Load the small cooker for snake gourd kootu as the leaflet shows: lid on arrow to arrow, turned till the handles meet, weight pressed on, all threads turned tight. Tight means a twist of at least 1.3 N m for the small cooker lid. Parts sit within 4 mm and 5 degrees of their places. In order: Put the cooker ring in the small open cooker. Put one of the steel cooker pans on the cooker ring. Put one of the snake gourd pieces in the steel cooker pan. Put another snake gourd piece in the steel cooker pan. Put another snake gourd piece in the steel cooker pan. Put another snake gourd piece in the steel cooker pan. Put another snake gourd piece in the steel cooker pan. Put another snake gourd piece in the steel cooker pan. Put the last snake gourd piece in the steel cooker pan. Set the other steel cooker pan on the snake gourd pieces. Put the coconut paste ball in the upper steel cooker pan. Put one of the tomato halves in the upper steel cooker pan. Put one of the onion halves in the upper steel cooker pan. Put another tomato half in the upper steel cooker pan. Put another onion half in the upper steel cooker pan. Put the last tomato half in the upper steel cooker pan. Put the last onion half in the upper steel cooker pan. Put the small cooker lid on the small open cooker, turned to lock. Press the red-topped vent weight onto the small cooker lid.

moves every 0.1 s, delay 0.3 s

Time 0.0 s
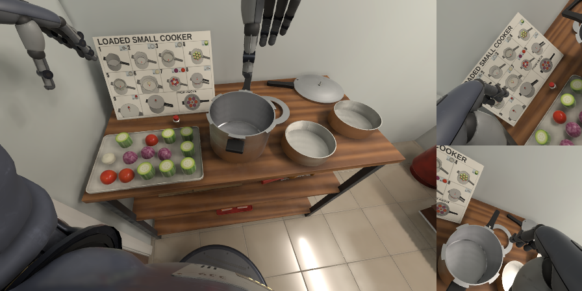C553 R513535327500600500527500596096t515488623i521606624m504606625r487607622l472604602e583505283 L420548338500600500473500404096t515512623i521394624m504394625r487393622l472396602e469474271

hold
R500498500 L500498500
R500494500e500495500 L500494500e500495500
R500489500e500489500 L500489500e500488500
R500484499e501483500 L500484500e500482500
R500480499e500480500 L500480499e500480500
R500475500e499478499 L500475499e501479499
R500474500e499477499 L500473500e502479499
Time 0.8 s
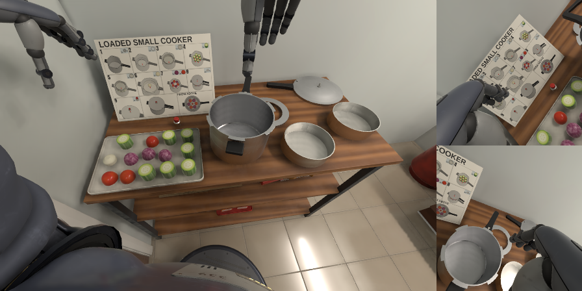C553 R513535327500600500527500596096t515488623i521606624m504606625r487607622l472604602e582506283 L420547338500600500473500404096t515512623i521394624m504394625r487393622l472396602e469475271

R500477500e500478499 L500477500e501479500
R500479500e500479500 L500480500e500479500
R500479500e500480500 L500480500e500479500
R500479500e500479500 L500479500e500479500
R500480500e500479500 L500480500e500479500
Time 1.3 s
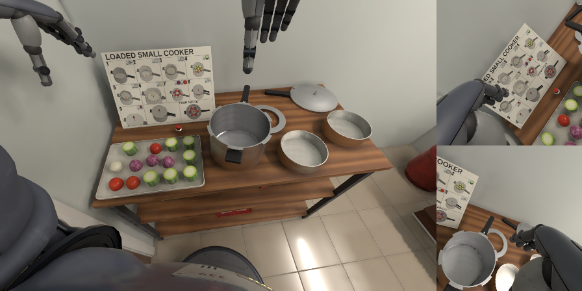C553 R513533327500600500527500596096t515488623i521606624m504606625r487607622l472604602e582506282 L420546338500600500473500404096t515512623i521394624m504394625r487393622l472396602e469475271

R500480499e500479500 L500479500e500479500
R500479499e500479500 L500479500e500479500
R500480500e500480500 L500480499e500479500
R500480500e500480500 L500480499e500479500
R500480500e500480500 L500479500e500479500
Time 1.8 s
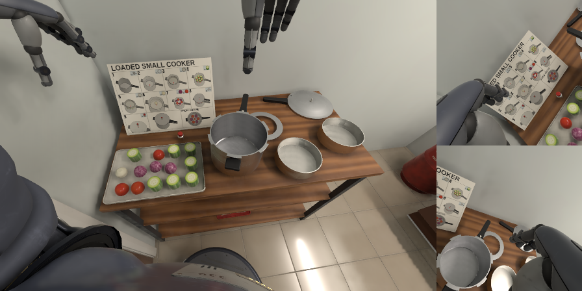C553 R513533327500600500527500596096t515488623i521606624m504606625r487607622l472604602e582506282 L420546339500600500473500404096t515512623i521394624m504394625r487393622l472396602e469475271

R500478500e500479500 L500478500e500479500
R500479500e500479500 L500480500e500479500
R500480500e500479500 L500480500e500479500
R500479500e500479500 L500479500e500479500
R500479500e500479500 L500479500e500479500
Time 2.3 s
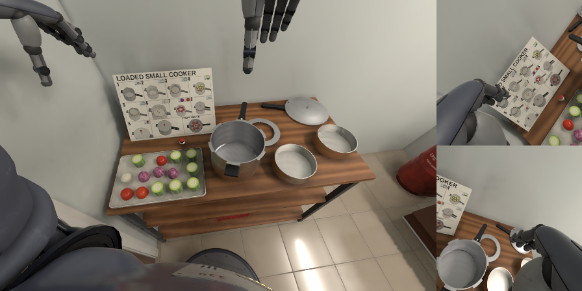C553 R513533327500600500527500596096t515488623i521606624m504606625r487607622l472604602e582506282 L420546338500600500473500404096t515512623i521394624m504394625r487393622l472396602e469475271

R500481499e501480500 L500481500e500479500
R500485499e501482501 L500485500e499479501
R501490500e501487501 L500490500e499485501
Le500493501
R500499500 L500499500
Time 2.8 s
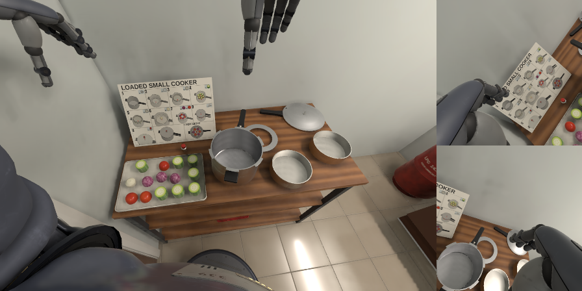C553 R513534327500600500527500596096t515488623i521606624m504606625r487607622l472604602e582505283 L420547338500600500473500404096t515512623i521394624m504394625r487393622l472396602e469474271

hold
hold
R500499500
hold
Le494496493
Le487493486
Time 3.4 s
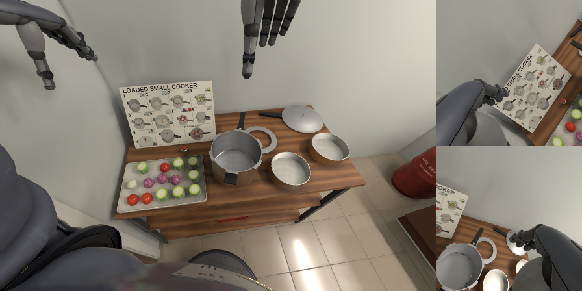C553 R513535327500600500527500596096t515488623i521606624m504606625r487607622l472604602e583505283 L420548338500600500473500404096t515512623i521394624m504394625r487393622l472396602e469474271

Le485493485
hold
hold
hold
hold
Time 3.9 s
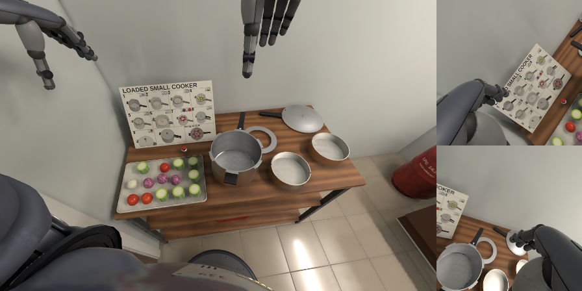C553 R513535327500600500527500596096t515488623i521606624m504606625r487607622l472604602e582505283 L420548338500600500473500404096t515512623i521394624m504394625r487393622l472396602e464472267

B500500499
B500500493
B500500484
B500500474
L503499500 B500500465
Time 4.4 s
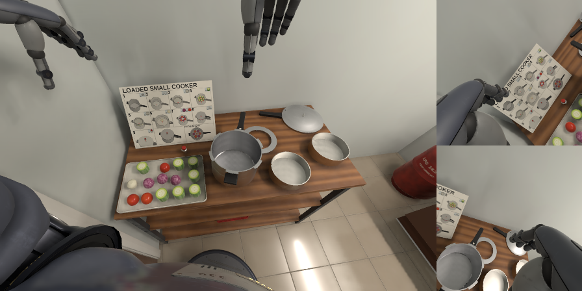C553 R513535327500600500527500596096t515488623i521606624m504606625r487607622l472604602e583505282 L420548338500600500473500404096t515512623i521394624m504394625r487393622l472396602e464472267

R503500500 B500500457
B500500449
L501500500 B500500442
B500500435
R501499499 B500500430
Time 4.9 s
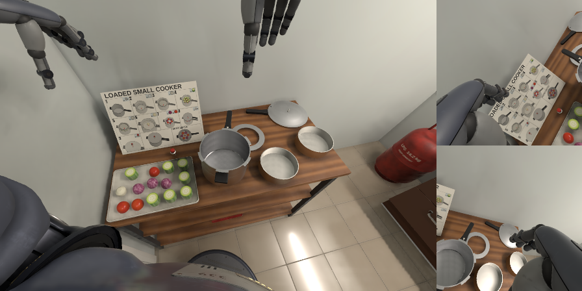C553 R513535327500600500527500596096t515488623i521606624m504606625r487607622l472604602e583505282 L420548338500600500473500404096t515512623i521394624m504394625r487393622l472396602e464472267

L501499500 B500500426
B500500423
B500500420
B500500418
R500500499 B500500417
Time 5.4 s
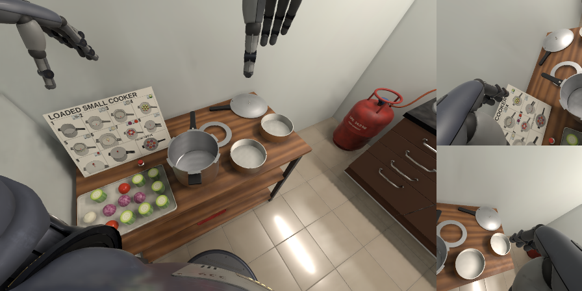C553 R513535327500600500527500596096t515488623i521606624m504606625r487607622l472604602e585505280 L420548339500600500473500404096t515512623i521394624m504394625r487393622l472396602e466472268

B500500418
B500500421
B500500424
B500500428
B500500432
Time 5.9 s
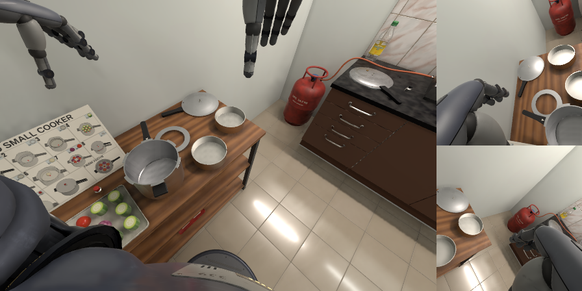C553 R513535327500600500527500596096t515488623i521606624m504606625r487607622l472604602e585505280 L420547339500600500473500404096t515512623i521394624m504394625r487393622l472396602e466472268

B500500439
B500500446
L499500499 B500500453
R498500500 B500500461
B500500470
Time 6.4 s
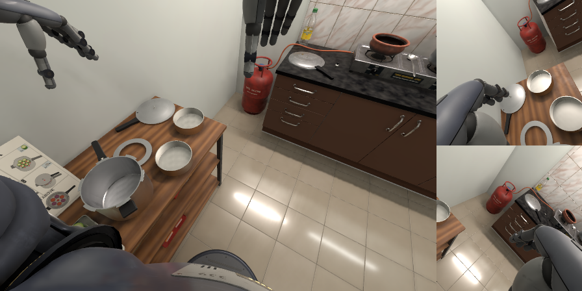C553 R513535327500600500527500596096t515488623i521606624m504606625r487607622l472604602e583505282 L420547339500600500473500404096t515512623i521394624m504394625r487393622l472396602e464472267

B500500480
L498500500 B500500489
R498499500 L498500499 B502500496
B510500500
B522500501
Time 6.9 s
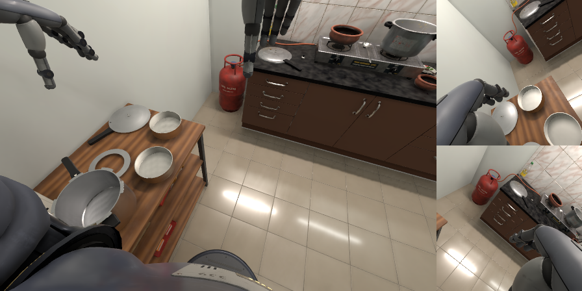C553 R513535327500600500527500596096t515488623i521606624m504606625r487607622l472604602e583505282 L420547339500600500473500404096t515512623i521394624m504394625r487393622l472396602e464472267

B535500501
B545500501
B554500502
B560500502
B564500501
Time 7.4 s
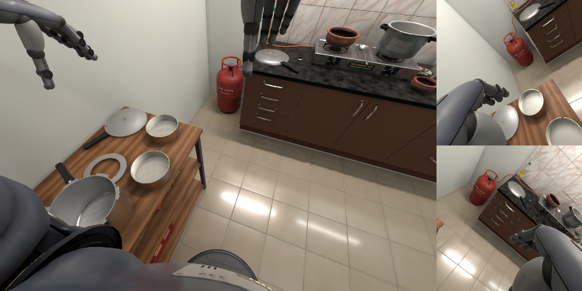C552 R513534327500600501527499596096t515488623i521606624m504606625r487607622l472604602e583505285 L420547339500600501473501404096t515512623i521394624m504394625r487393622l472396602e465472269

R500500499 B564500501
B562500501
B558500501
B552500501
B543500501
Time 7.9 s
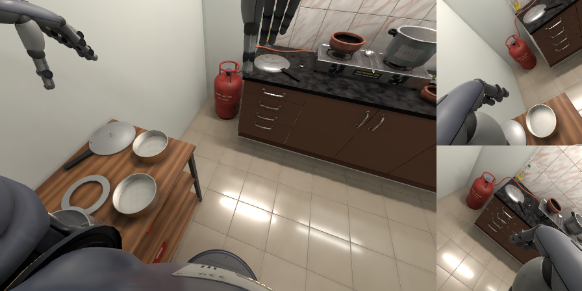C553 R513535327500600500527500596096t515488623i521606624m504606625r487607622l472604602e583505282 L420548338500600500473500404096t515512623i521394624m504394625r487393622l472396602e464472267

B533500501
B521500501
hold
B501500503
B499500510
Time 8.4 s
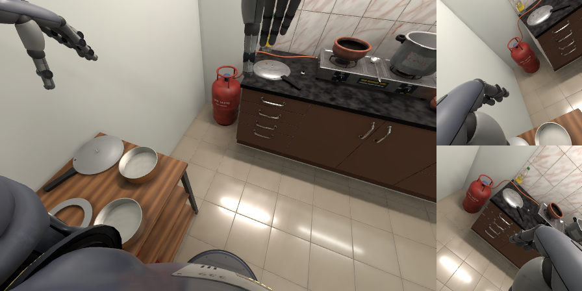C553 R513535327500600499527501596096t515488623i521606624m504606625r487607622l472604602e582505282 L420548338500600499473499404096t515512623i521394624m504394625r487393622l472396602e464471266

B500500518
B500500526
R499501504 L499502503 B500500533
B500500540
B500500546
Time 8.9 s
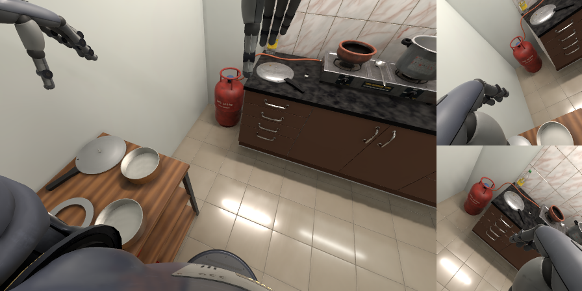C552 R513535327500600500527500596096t515488623i521606624m504606625r487607622l472604602e582505284 L420547338500600500473500404096t515512623i521394624m504394625r487393622l472396602e464472268

R498499497 L498499497 B500500552
B500500558
B500500563
B500500567
B500500572
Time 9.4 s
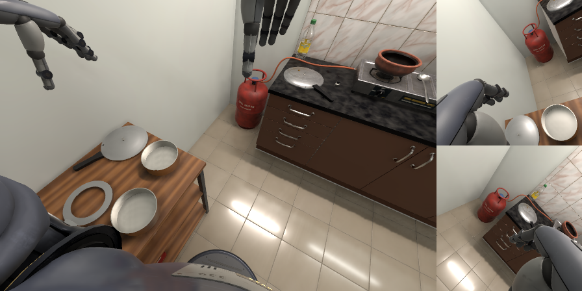C553 R513535327500600500527500596096t515488623i521606624m504606625r487607622l472604602e581505285 L419548338500600500473500404096t515512623i521394624m504394625r487393622l472396602e463472266

B500500576
B500500579
L499499499 B500500581
R499500500 L499499499 B500500583
B500500584
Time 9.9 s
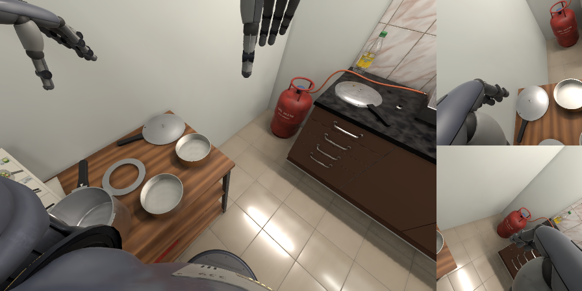C553 R513535327500600500527500596096t515488623i521606624m504606625r487607622l472604602e582505282 L419548338500600500473500404096t515512623i521394624m504394625r487393622l472396602e464472266

B500500584
B500500584
L500500499 B500500584
B500500582
B500500580
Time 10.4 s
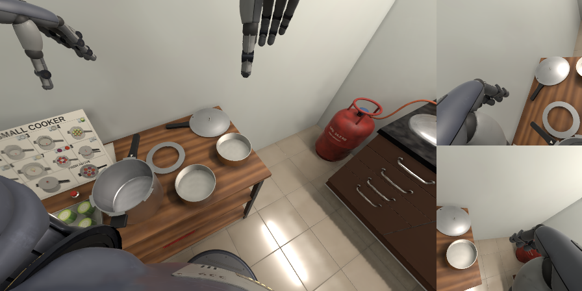C553 R512535327500600500527500596096t515488623i521606624m504606625r487607622l472604602e582505283 L419547338500600500473500404096t515512623i521394624m504394625r487393622l472396602e464471266

B500500576
B500500573
B500500569
R501499499 B500500564
B500500559
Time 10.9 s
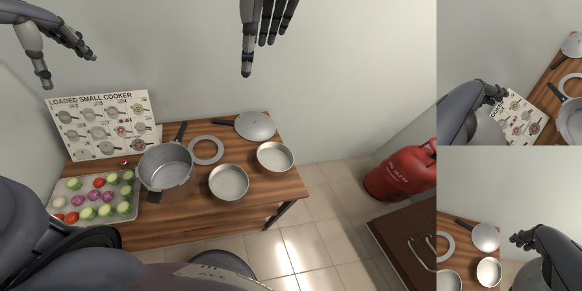C553 R512535327500600500527500596096t515488623i521606624m504606625r487607622l472604602e582505283 L419548338500600500473500404096t515512623i521394624m504394625r487393622l472396602e464471267

L501500500 B500500553
B500500547
B500500540
L501499500 B500500534
B500500527
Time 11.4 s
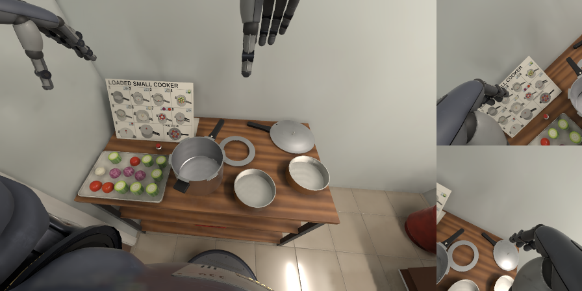C553 R512535327500600500527500596096t515488623i521606624m504606625r487607622l472604602e582505283 L419548338500600500473500404096t515512623i521394624m504394625r487393622l472396602e464471267

R502500499 L501500500 B500500520
L502500500 B500500512
hold
hold
hold
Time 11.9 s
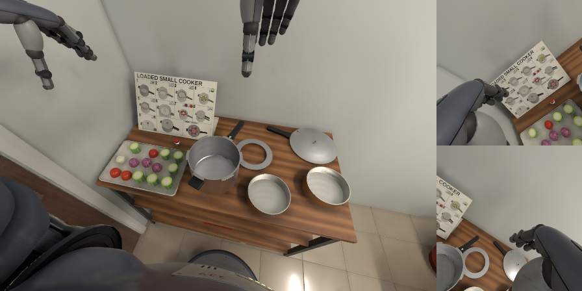C553 R513535327500600500527500596096t515488623i521606624m504606625r487607622l472604602e583505283 L419548338500600500473500404096t515512623i521394624m504394625r487393622l472396602e464472267

hold
hold
hold
R506508499498501501500e507500496 L498503507500502504500e495499500
R513518499495502503500e514501494 L497505514500504508500e491498502
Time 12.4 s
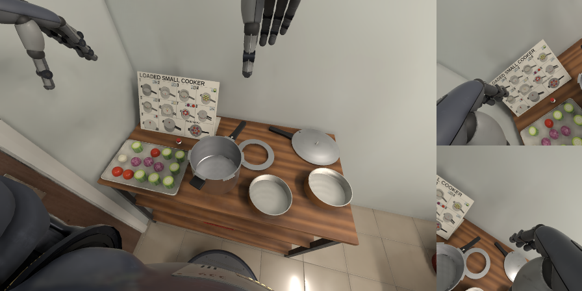C553 R513535327500600500527500596096t515488623i521606624m504606625r487607622l472604602e582505283 L420548338500600500473500404096t515512623i521394624m504394625r487393622l472396602e464472267

R520528498491505505500e521510496 L496508522500506512500e487498505
R524533496487507508500e525520499 L495510528500508516500e485499509
R523532495486509509500 L494512532499509517500e484500513
R519528495487511509500 L494512533499510517500e485502516
R515524494487511508500 L494512532499510517500e486503518
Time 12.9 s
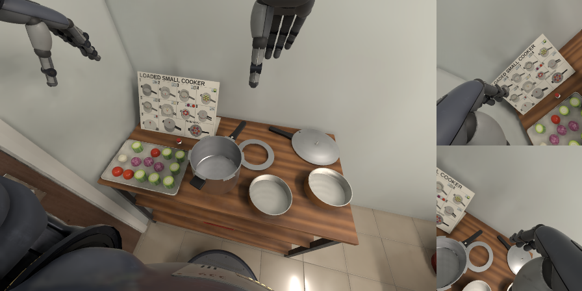C553 R518542326496600493531508595096t515488623i521606624m504606625r487607622l472604602e588507281 L418550344489599500468497405096t515512623i521394624m504394625r487393622l472396602e461471268

R512521494487511508500 L494511531500510517500e488505520
R510518494488512508500 L494511532500511516500e493507524
R509517495488512508500 L495512532499511516500e500511528
R508515496488512508500 L495512533498511516500e505514530
R507514496488512508500 L496512534498511516500e507516530
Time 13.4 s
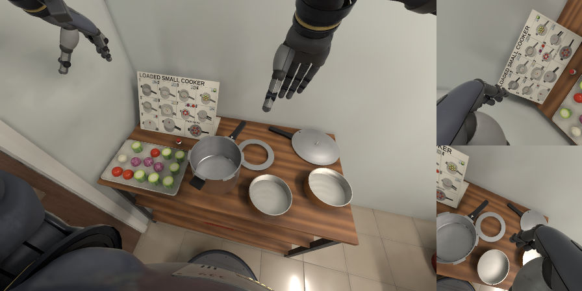C553 R526556322476593471544537582096t515488623i521606624m504606625r487607622l472604602e599518281 L414556361459591503455482413096t515512623i521394624m504394625r487393622l472396602e453473277

R506512496488512507500 L496512533498511516500e505517528
R505511496487513507500 L495512532498511516500
R504509496487513507500 L495512531498512516500
R503509497487512506500 L495512532498512516500
R503508497487512506500 L496511531497511515500
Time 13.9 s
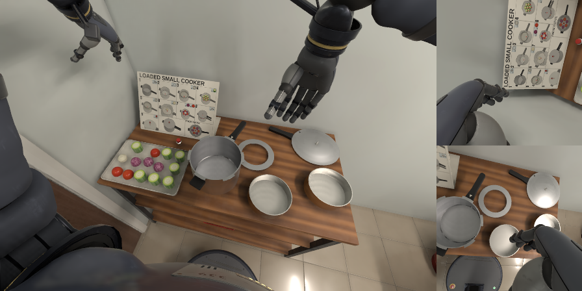C553 R530564319453578459554562557096t515488623i521606624m504606625r487607622l472604602e605527279 L410562381433574512445462425096t515512623i521394624m504394625r487393622l472396602e456482296

R503508498487512506500 L496511531497511515500
R502507498487512505500 L496510530497511516500e505523523
R501506498487512505500 L496509528496511516500
R501505499486512505500 L496509527496510516500
R502505499486512505500 L496509526496510516500
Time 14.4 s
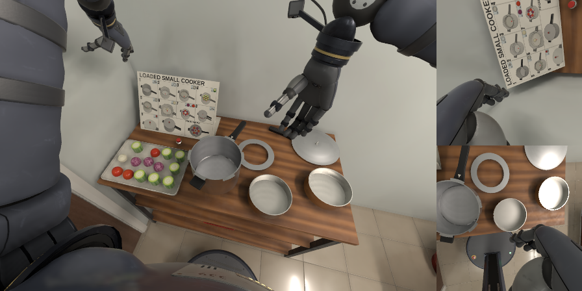C553 R531568317434561456555579526096t515488623i521606624m504606625r487607622l472604602e608534279 L407568399419553524445442440096t515512623i521394624m504394625r487393622l472396602e460495310

R502505500486511505500 L497508525496510516500
R502505500486511505500 L497507523495510516500e501524515
R502505500485511505500 L496506522495510517500e500523512
R501504500485511504500 L496506521495509516500
R501504500485511504500 L498506519495509516500
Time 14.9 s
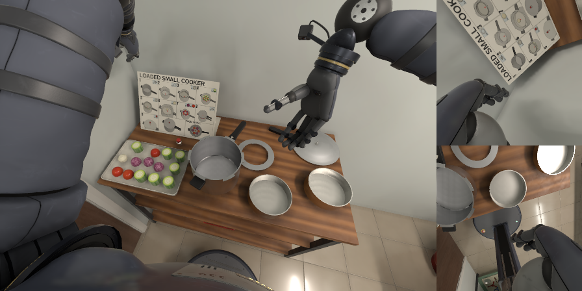C553 R531570317421545458551586496096t515488623i521606624m504606625r487607622l472604602e609538279 L405572413412532536454424454096t515512623i521394624m504394625r487393622l472396602e463507319

R501503500485510505500 L499505518495509517500
R502504501485510505500 L500504517495509517500e502524509
R503504501485510504500e503508498 L500504516496508517500e501523508
R502504501485510504500e503507498 L499504514496507517500e501523507
R502503501485510505500 L500504514495508518500e502523505
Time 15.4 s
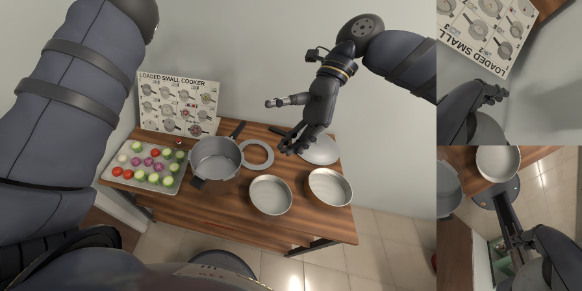C553 R531572317410526465539584463096t515488623i521606624m504606625r487607622l472604602e611544278 L403574424413509549473409468096t515512623i521394624m504394625r487393622l472396602e465521325

R502504502484509505500 L501504513495508518500e502523505
R502504502484509504500 L503504512496507517500e501521504
R502504502484509504500 L504504511496507517500e501520503
R503504501485510505500 L503504510496507518500e500520503
R503505501485510505500 L503503509496508518500e502519502
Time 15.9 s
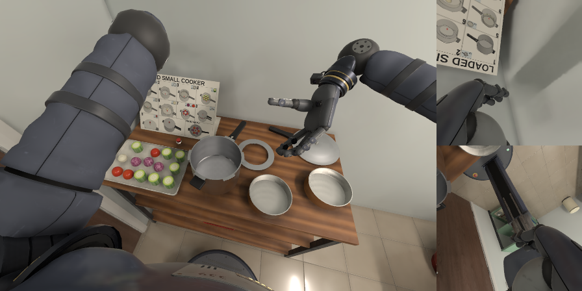C553 R532573319403510478522572434096t515488623i521606624m504606625r487607622l472604602e613550277 L404575433422486561501402479096t515512623i521394624m504394625r487393622l472396602e465533329

R502505501485510504500 L503503508496508517500e502517501
R501505501485510504500e505516492 L505503508496508517500e500515501
R502504501485510504500 L505504507496508517500e501515501
R501504501485511504500e505508494 L504504506497508517500e502515500
R500504501485511504500e507510489 L504503505497509517500e505515500
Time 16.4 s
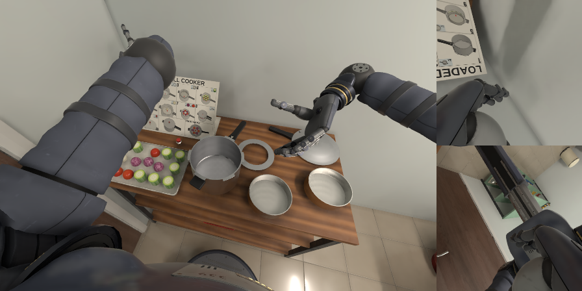C553 R533575321400498495503550414096t515488623i521606624m504606625r487607622l472604602e615556274 L406576439439468573530406484096t515512623i521394624m504394625r487393622l472396602e465544330

R500504501485511503500e508511487 L504503504496509517500
R500504501485511503500e508509487 L503503503496509517500
R500503501485511503500e508506487 L503501502496510517500
R499504501485511503500 L503502501496510516500
R499503501487510503500 L501501499496508514500
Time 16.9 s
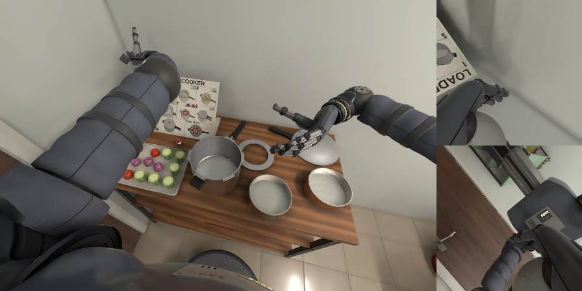C553 R533577322402492519480521404096t515488623i521606624m504606625r487607622l472604602e620563267 L410578443466457584558420483096t515512623i521394624m504394625r487393622l472396602e468555330

R499502501489509502500 L500500498497507513500
R498502501490509501500 L498499497497507511500
R498502501491507501500 L499499497497506509500
R499501501493506501500 L500498497498505508500e482548485
R499501501494505501500 L501498498498505508500
